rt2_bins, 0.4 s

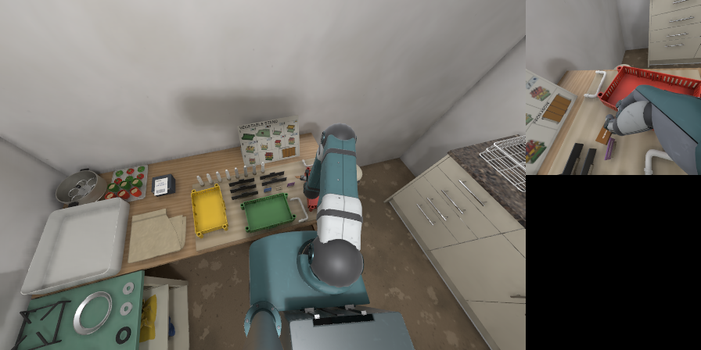R 565 -102 151, 69 44 -58, 20 -88 -43, 0, tips 22 53 116, 21 42 64, 5 40 113. Base. Head -4 58. Camera 9 168 1080, 53 -3 -84, -6 -100 0

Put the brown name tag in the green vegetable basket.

0 81 174 128 142 181 149 255 128 128 128 128 128 128 128 128 128 128 128 128 128 128
